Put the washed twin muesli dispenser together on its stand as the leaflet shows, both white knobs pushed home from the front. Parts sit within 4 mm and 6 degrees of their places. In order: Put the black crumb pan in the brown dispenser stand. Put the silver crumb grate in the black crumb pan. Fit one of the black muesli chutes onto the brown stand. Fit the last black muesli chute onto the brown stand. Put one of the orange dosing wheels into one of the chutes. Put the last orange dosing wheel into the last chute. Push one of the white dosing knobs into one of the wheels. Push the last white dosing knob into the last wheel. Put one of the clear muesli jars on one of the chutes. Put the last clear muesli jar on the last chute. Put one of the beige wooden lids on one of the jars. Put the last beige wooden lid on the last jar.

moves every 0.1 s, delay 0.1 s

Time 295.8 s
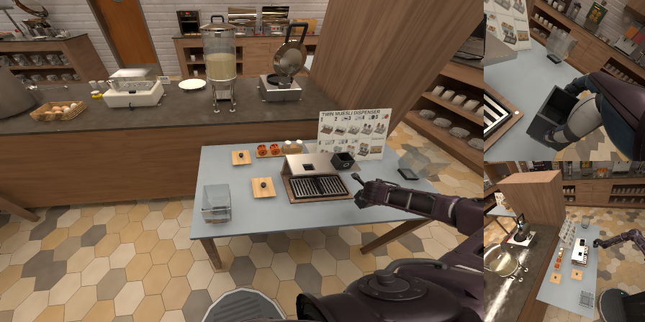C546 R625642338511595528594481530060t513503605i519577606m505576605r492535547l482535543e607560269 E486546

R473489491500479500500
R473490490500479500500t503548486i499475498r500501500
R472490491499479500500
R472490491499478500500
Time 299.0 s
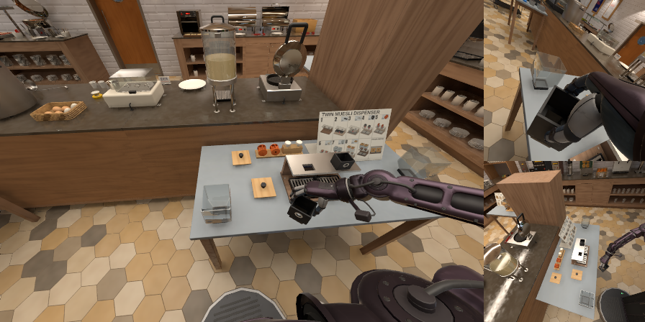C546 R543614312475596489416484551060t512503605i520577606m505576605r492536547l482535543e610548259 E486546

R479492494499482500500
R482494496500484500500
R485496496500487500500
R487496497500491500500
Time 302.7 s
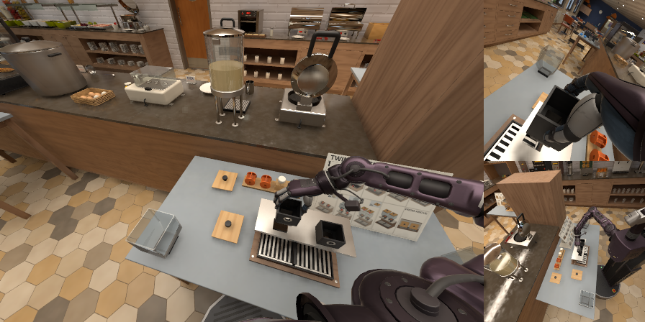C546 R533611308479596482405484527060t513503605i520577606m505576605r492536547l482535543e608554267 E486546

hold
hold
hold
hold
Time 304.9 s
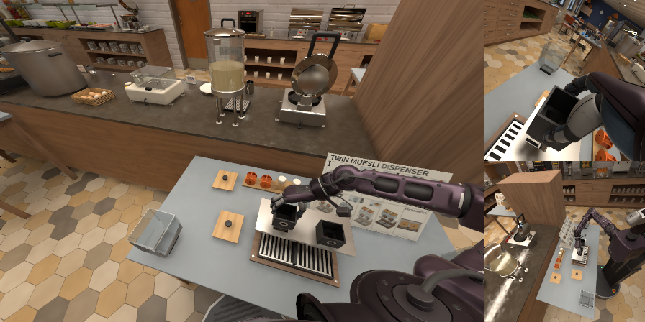C546 R531619308479596481405484526060t513503605i520577606m505576605r492536547l482535543e607557270 E486546

R500505499
R500506499
R499505500
R499505500
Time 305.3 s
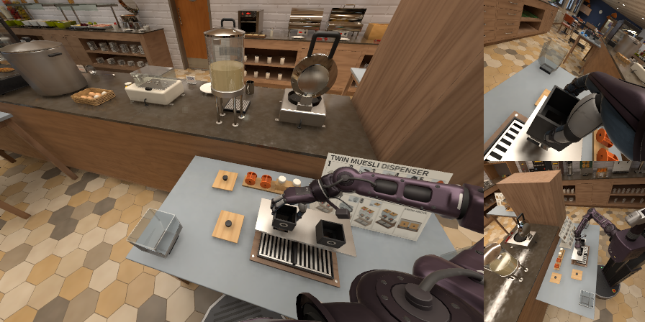C546 R532621308478596481405484527060t512503605i520577606m505576605r492536547l482535543e607557270 E486546

R499504500
R499504499
R499503499
R499504499
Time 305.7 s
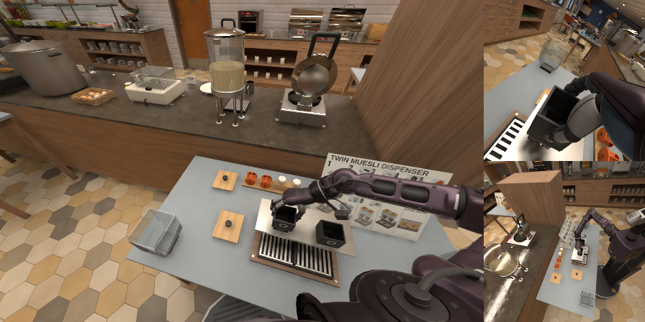C546 R532622308478596481405484527060t512504605i520577606m505576605r492536547l482535543e607558271 E486546

R499505500
hold
hold
hold
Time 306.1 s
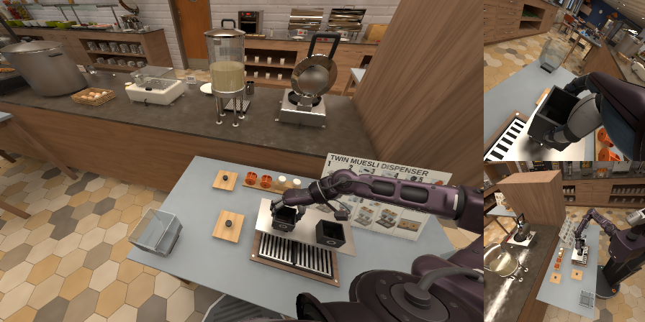C546 R532623308479596482405484527060t513504605i520577606m506576605r492536547l482535543e607558271 E486546

R500498502
R500493501
R499490501
R498488500
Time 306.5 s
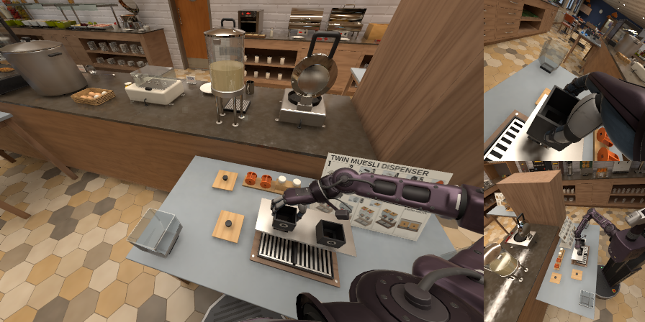C546 R532621308479596481405484527060t512504605i520577606m505576605r492536547l482535543e607557270 E486546

R498491499
hold
hold
hold
R499503500499500500500
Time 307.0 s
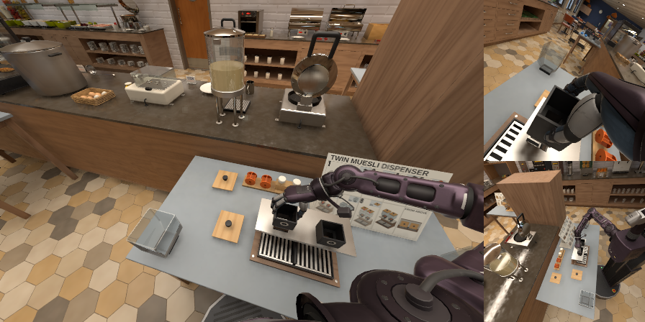C546 R532618308479596481405484527060t512504605i520577606m505576605r492536547l482535543e608557270 E486546

R499506500498501500500
R499507500
R499506500
R499505500
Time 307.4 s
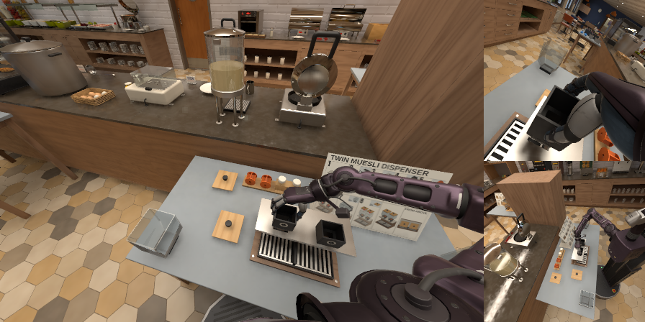C546 R532621308478595480405484528060t512504605i520577606m505576605r492536547l482535543e607558271 E486546

R499504499
R499503499
R499503499
R499503500
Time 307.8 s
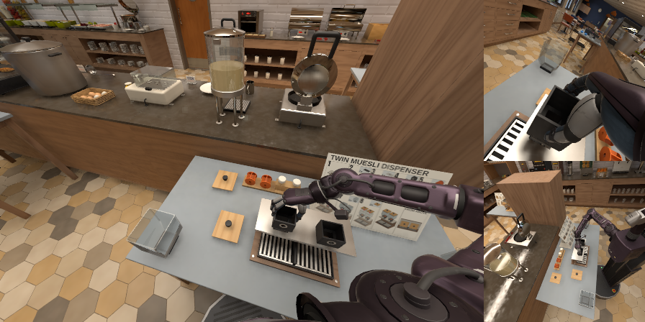C546 R532622308478595480405484528060t512504605i520577606m505576605r492536547l482535543e607558271 E486546

R499503500
R499502500t505548486m499475496
hold
hold
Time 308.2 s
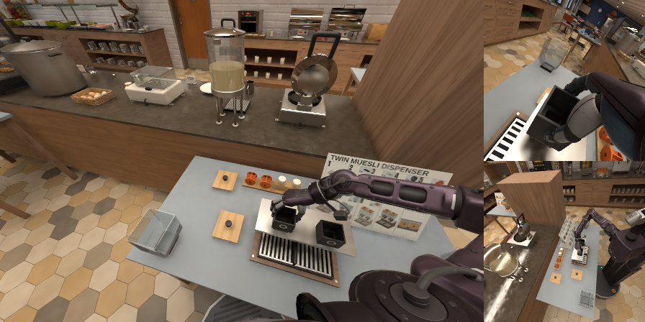C546 R532623308478595480405484528060t513503605i520577606m505576606r492536547l482535543e607559271 E486546

hold
R498504500
R499508500
R499511499
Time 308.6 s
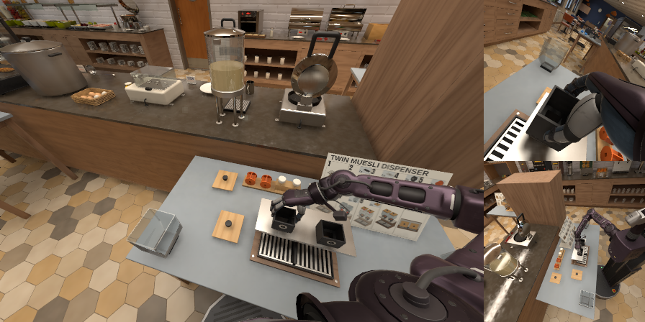C546 R532625308478595480405484528060t513503605i519577606m505576606r492536547l482535543e607559272 E486546

R499511499
R499509499
R499507500
R499504500
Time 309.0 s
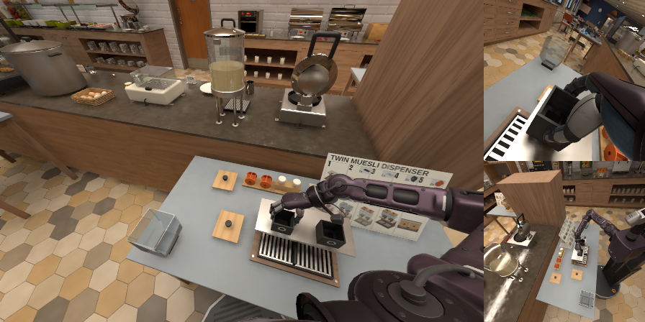C546 R532629308478595480405484528060t513503605i519577606m505576606r492536547l482535543e606561273 E486546

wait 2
Rt502537493i499481499m500481497
Rt501513500i500494501m500493500
Rt500499500i500501500m500501500
Rt500497500i500503500m500503500
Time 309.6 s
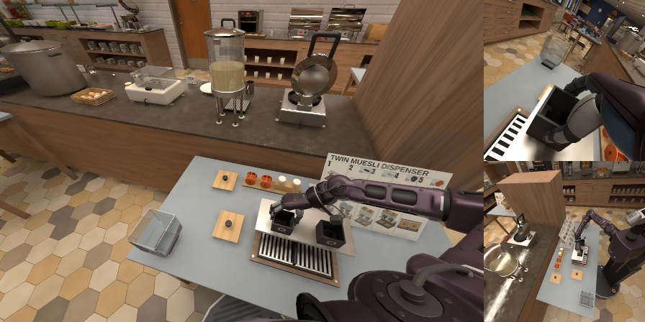C546 R532629308478595480405484528063t513501605i520578606m505577606r492536547l482535543e606561273 E486546

R499501499t500496499i500505500m500505500
Rt501485496i500509499m500514499r500500503l500500502
Rt500488498i500508499m500511500r500499503l500499503
Rt500494500i500506499m500505500r500498506l501498505
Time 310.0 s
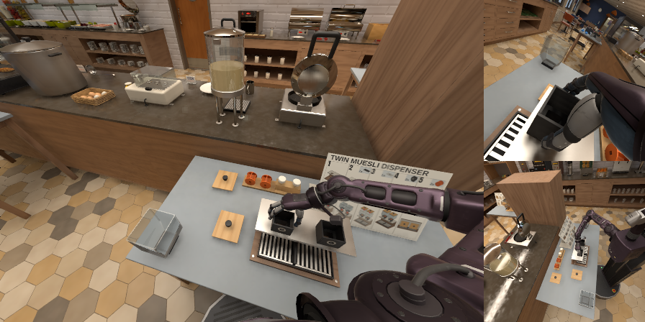C546 R532630308478595480405484528081t513489603i520587605m505589606r492535549l482535545e606561273 E486546

R499499500t500502501i500499500m500498500
Rr500500503l500500502
R499498500t500503501r500500502l500500501
R499492500r500500502l500500502
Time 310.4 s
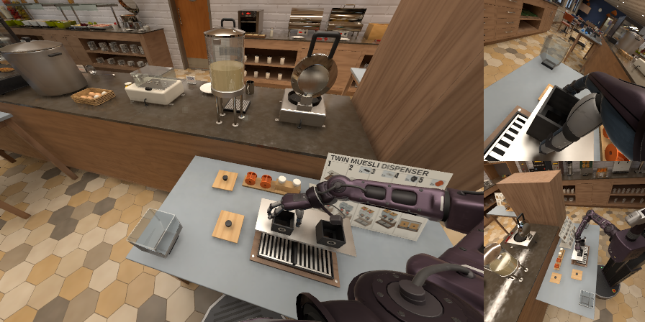C546 R532629308478595480405484528081t513491604i520584606m505587605r492534554l482533548e606561273 E486546

R499484500i500503499
R499474500
R498470500
R499478499
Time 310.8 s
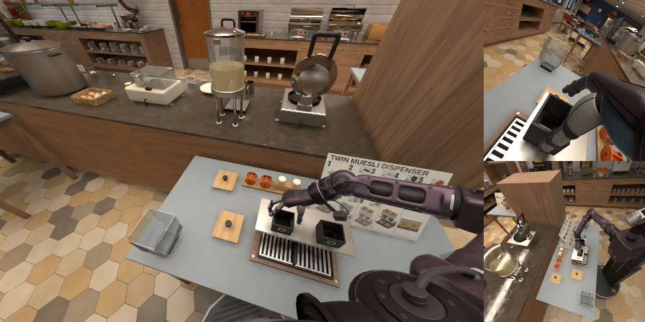C546 R532621308478596480405484528080t513492604i519584606m505587605r492534555l482533550e607558270 E486546

hold
hold
hold
hold
hold
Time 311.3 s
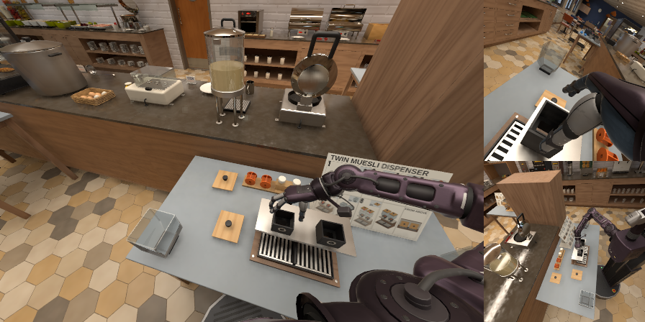C546 R532619308478596480405484528080t513492604i519584606m505587605r492534555l482533550e608557270 E486546

R500496510502500499500t500513501i500491500m500489500
R501494521504500498500
R501498534507500496500t500511500m500489500
R499507540509501495500t499507499i501494499m500488500
R497516547512501494500t499508499i501492499m500488499
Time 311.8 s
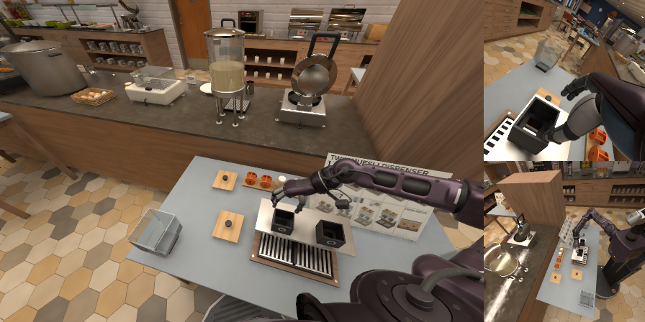C546 R532618317481597486405486527057t513505605i519575606m505575606r492534555l482533550e605560275 E486546

R496522550513501494500t500511500i500491500m500488500
R495526551513501493500t500511500i500488500m500488500
R494528551512501493500t500510500i500488500m500488500e479519529
R494530551512501493500t500510500i500488500m500494500
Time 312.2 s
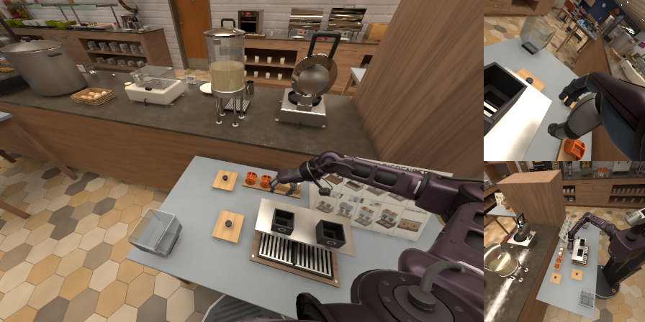C546 R532626336489599501404489526032t513517605i520563606m505559606r492534555l482533550e599568285 E486546

R494530551512501493500t500503500i500494500m500496500
R495531549511501493500t500504500i500496500
R495531548510501493500t500504499i500497499m500496499
R495530546510501493500t501513496i499493498m500493497r500500498l500500498
